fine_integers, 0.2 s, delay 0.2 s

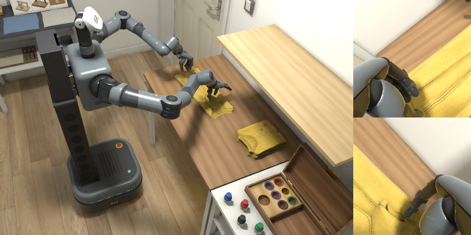R 697 -164 56, 1 1 -100, 96 26 1, 78, tips 14 8 123, 24 58 125, 6 146 108, -21 139 103. L 620 83 90, -8 -1 -100, -99 -7 8, 21, tips 17 -28 124, 25 -65 125, 6 -66 125, -14 -66 121. Base. Camera -90 -1329 1300, 29 63 -72, 92 -40 3
69685,-16400,5605,19028,24920,179,7756,1390,786,12344,2445,5771,12491,560,14613,10821,-2130,13923,10266,61954,8298,9019,22504,-20977,-762,2064,1701,-2824,12351,2517,-6519,12452,560,-6558,12456,-1426,-6578,12109,0,0,0

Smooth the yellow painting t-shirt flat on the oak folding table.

69722,-16393,5390,19031,24920,181,7706,1400,797,12347,2491,5760,12493,560,14608,10827,-2176,13904,10311,61955,8294,9016,22502,-20977,-761,2094,1692,-2835,12351,2526,-6513,12454,560,-6555,12423,-1408,-6586,12106,-2,-1,-2
